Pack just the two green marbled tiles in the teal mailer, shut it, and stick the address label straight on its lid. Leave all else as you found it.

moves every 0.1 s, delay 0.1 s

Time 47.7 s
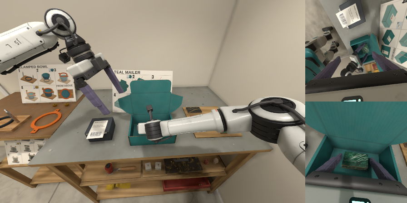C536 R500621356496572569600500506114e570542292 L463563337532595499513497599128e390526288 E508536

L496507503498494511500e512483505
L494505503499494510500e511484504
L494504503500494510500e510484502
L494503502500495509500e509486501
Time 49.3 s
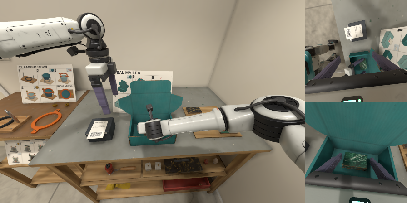C536 R500618356495572569600499509114e571541292 L457567344500600500494500600128e402511292 E508536

R503457494498493495500 L504505545501500500460
R505459493498490493500e513466494 L504505542501500500460
R508466493497488493460e515469492 L503503532501500500460
R512472494497487492460 L502502520501500500460
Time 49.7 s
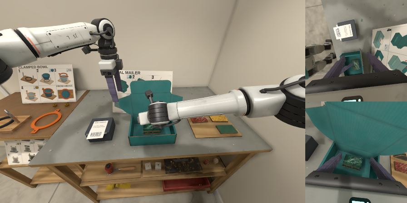C536 R502600353492575566597491522114e576528291 L459569361500600499494501600080e415513299 E508536

R514478494497486491460 L501501511501500500470
R515481494496485491500 L500500505
R516482495496485491460
R516482494497485491464
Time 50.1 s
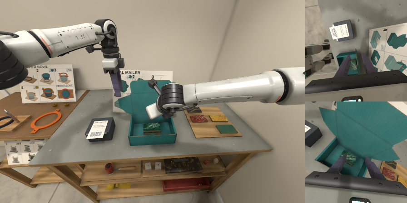C536 R509590350489579560588480543072e584518286 L459569365500600499494501600039e421514302 E508536

R517482494497485490500
R517482495496485490500
R517482495496486491500
R517482494496486491500
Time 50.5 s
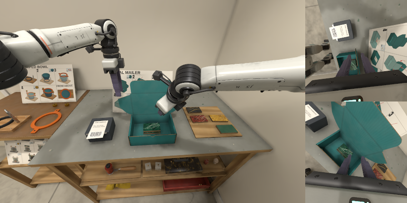C536 R516582348487584553572471563040e591513282 L459569365500600500494500600040e421514302 E508536

R517481494496485490500
R517482494496484490500
R517482495497485490500
R517483495497485491500
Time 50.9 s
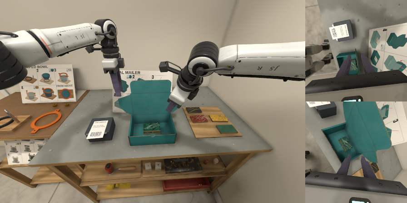C536 R524574345488588545550466579040e596509277 L459569365500600500494500600040e421514302 E508536

R517484497496485491500
R515487503496485490500
R512491509497485490500
R509495516497485490500
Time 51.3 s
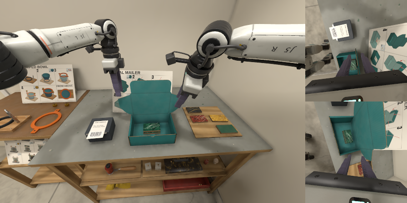C536 R531567345492592538526465590040e598507275 L459569365500600500494500600040e421514302 E508536

R508498521497485491500
R506500521497487492500
R506500518498489493500
R504500513499492495500
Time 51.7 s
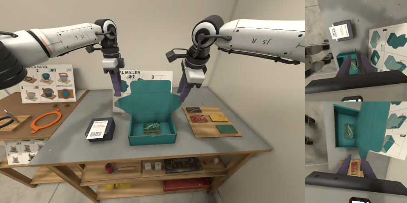C536 R534566353496595532501468595040e592508279 L459569365500600500494500600040e421514302 E508536

R502500508499495497500
R501500504500498498500
hold
hold
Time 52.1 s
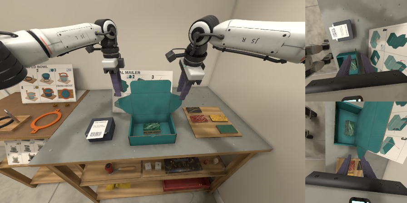C536 R535566357498595531494469595040e588509282 L459569365500600500494500600040e421514302 E508536

L500507500
L500515500
L499522500
L500525499
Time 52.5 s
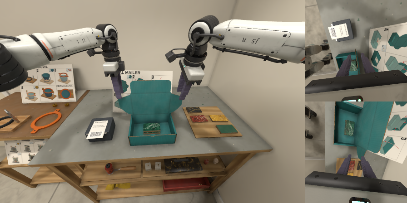C536 R535566357498595531494469595040e588509281 L459574365500600500494500600040e420515302 E508536

L500521499
L500513500
L500506500
L500502500
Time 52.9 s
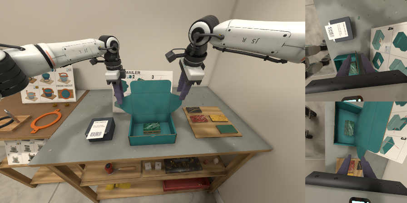C536 R535566357498595531494469595040e588509281 L459582365500600500494500600040e418519302 E508536

hold
L500500500500500500460
hold
hold
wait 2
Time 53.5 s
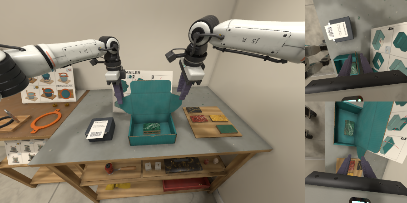C536 R535566357498595531494469595040e588509282 L459582365500600500494500600021e418519302 E508536

hold
hold
hold
L500500498502500500500
L500501496506500501500e486493493
